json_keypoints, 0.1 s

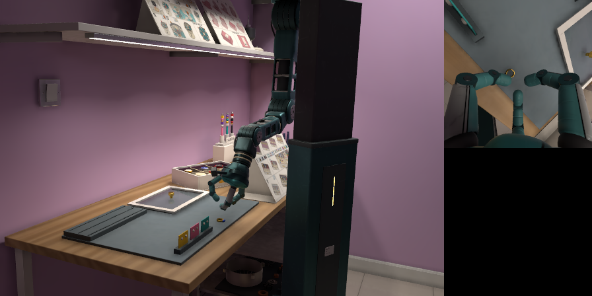R 1 338 65, 38 20 -90, 81 -54 22, 25, tips 0 -21 137, 18 10 136, -18 10 136. Base. Camera -1090 1134 489, 80 -58 -17, -58 -81 2
{"arm": {"points": [-45.1, 314.2, 172.9, -17.2, 350.6, 59.8, 19.1, 326.3, 69.8], "thumb": [0.0, -21.2, 136.8], "index": [18.0, 10.4, 136.1], "middle": [-17.5, 10.1, 136.2]}, "base": [0.0, 0.0, 0.000]}

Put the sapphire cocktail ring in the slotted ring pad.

{"arm": {"points": [-49.3, 316.4, 144.7, -20.0, 352.4, 31.9, 15.1, 326.6, 41.6], "thumb": [0.0, -21.5, 136.8], "index": [18.2, 10.2, 136.1], "middle": [-17.0, 9.8, 136.3]}, "base": [0.1, 0.0, 0.000]}
